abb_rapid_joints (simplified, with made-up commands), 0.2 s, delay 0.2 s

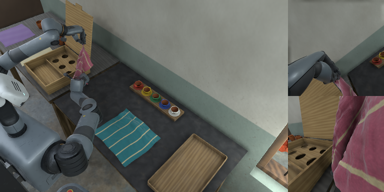R joints 80 -9 -99 42 31 -28 134, 633 333 839, 7 67 -74, 100 -8 3, 0, tips 4 56 115, 22 34 117, 6 62 130, -14 61 120. L joints 58 74 -32 106 67 -64 32, 678 254 1152, 29 -7 -96, -93 23 -30, 0, tips 14 -40 124, 23 -47 124, 6 -48 125, -13 -47 121. Torso joints 600. Base. Camera -126 -663 1945, 58 36 -73, 53 -85 0
T_ROB_R: MoveAbsJ [80.1,-9.5,-99.4,42.0,30.9,-28.5,134.4], v10, fine, tool0;
T_ROB_R: g_MoveTo 0.0;
T_ROB_R: Set_thumb [4.1,56.4,115.2];
T_ROB_R: Set_index [22.4,33.9,117.4];
T_ROB_R: Set_middle [5.6,62.4,130.0];
T_ROB_R: Set_ring [-13.9,61.2,119.6];
T_ROB_L: MoveAbsJ [57.9,73.6,-32.0,105.9,66.9,-64.2,31.5], v10, fine, tool0;
T_ROB_L: g_MoveTo 0.0;
T_ROB_L: Set_thumb [14.3,-40.3,123.9];
T_ROB_L: Set_index [23.5,-47.1,123.8];
T_ROB_L: Set_middle [5.6,-47.8,124.7];
T_ROB_L: Set_ring [-12.6,-47.4,121.0];
Set_torso [599.9];
Set_base [0.0,0.0,0.0];

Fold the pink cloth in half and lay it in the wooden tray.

T_ROB_R: MoveAbsJ [80.1,-9.9,-99.1,42.0,30.4,-28.6,134.6], v40, fine, tool0;
T_ROB_R: Set_thumb [21.2,77.1,102.5];
T_ROB_R: Set_index [21.8,25.4,112.0];
T_ROB_R: Set_middle [5.6,34.2,116.1];
T_ROB_R: Set_ring [-13.9,59.0,119.5];
T_ROB_L: MoveAbsJ [57.8,73.9,-31.6,106.1,67.3,-64.2,31.5], v20, fine, tool0;
T_ROB_L: Set_thumb [20.0,-64.2,114.0];
T_ROB_L: Set_index [22.8,-36.4,118.6];
T_ROB_L: Set_middle [5.6,-40.5,121.0];
T_ROB_L: Set_ring [-13.0,-47.3,121.0];
Set_base [-0.5,0.0,0.1];
